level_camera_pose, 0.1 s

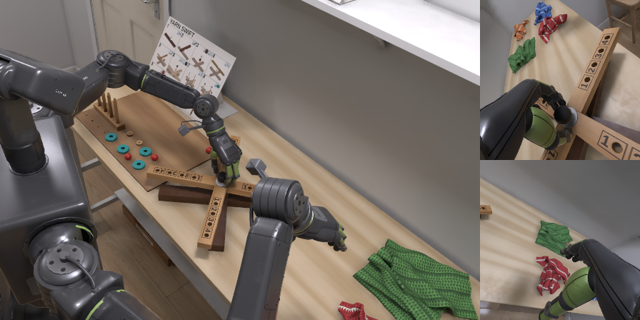R 187 657 481, 0 100 0, 89 0 45, 96, tips 15 -12 123, 21 106 124, 4 106 125, -13 107 122, -28 104 102. L 28 908 916, -1 100 1, -71 -1 70, 39, tips 14 -20 124, 24 -74 126, 7 -74 125, -10 -41 64, -22 -40 56. Base. Camera 1023, 6 67 74, 100 -9 0
R547664370500600500589500545096t500500500i500500500m500500500r500500500l500500500 L507727479499600501429499570039t500500500i500500500m500500500r500500500l500500500 B500500500

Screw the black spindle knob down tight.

L507727479500600501412499548039i500501500r500500501l500500502
